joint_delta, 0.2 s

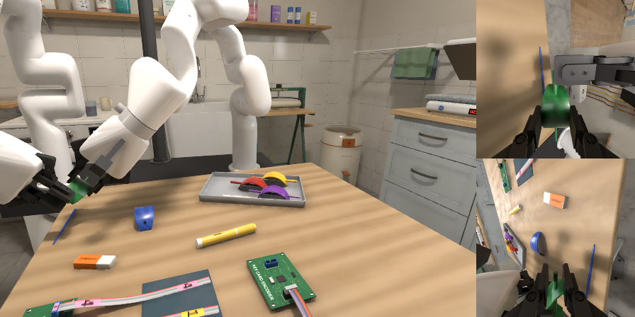R joints 14 9 -9 127 58 58 -34, 504 -146 87, -3 71 -71, 0 -71 -71, 20. L joints -108 -17 148 122 82 40 -22, 438 -109 90, 0 -71 -71, 0 -71 71, 39. Camera 1013 92 309, -93 21 -32, 22 98 0

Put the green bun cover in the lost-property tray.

R502465493511446491542500 L510519491520484487524461
